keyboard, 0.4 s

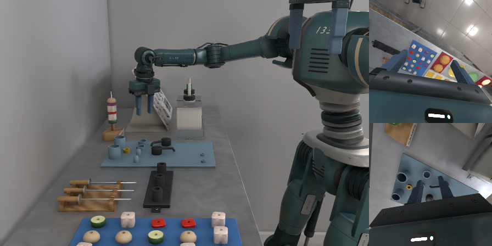R -153 337 1360, -5 100 8, 78 -1 63, 38. L 234 47 684, 0 100 0, 28 0 -96, 110. Base. Camera 1341, 0 27 96, 100 0 0

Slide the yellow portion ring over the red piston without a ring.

R> a42 f41 s69 i1 q7 j1
